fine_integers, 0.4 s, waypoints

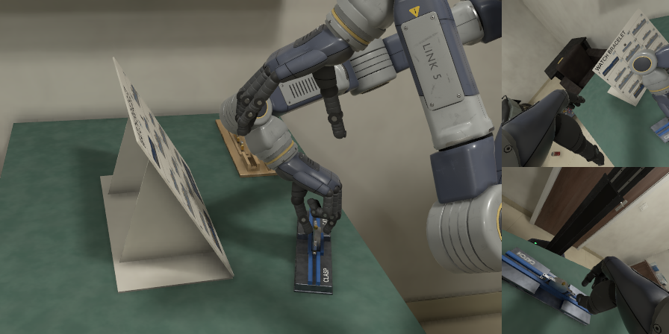R 401 118 77, -9 12 -99, -99 -5 9, 7, tips 15 31 125, 15 63 125, 7 43 74, -10 40 66, -22 39 60. L 437 321 341, 0 0 -100, -100 0 0, 96, tips 15 12 123, 21 -106 124, 4 -106 125, -13 -107 122, -28 -104 102. Base. Camera 370 1132 676, 13 -89 -44, -99 -16 3
40061,11786,7670,-22490,21532,2312,693,1494,3111,12464,1534,6261,12517,661,4347,7356,-980,4043,6628,-2152,3892,5970,43720,32142,34139,22206,-22221,44,9600,1504,1201,12308,2110,-10567,12423,401,-10621,12530,-1254,-10690,12154,-2815,-10437,10222,0,0,0

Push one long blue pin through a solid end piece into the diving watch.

40044,11752,8308,-22506,21559,2322,778,1492,2922,12512,1479,6551,12615,656,4353,7372,-982,4045,6641,-2101,3897,5906,43728,32153,34131,22211,-22225,37,9600,1501,1197,12309,2112,-10565,12424,401,-10619,12530,-1257,-10691,12154,-2817,-10436,10223,12,2,-2
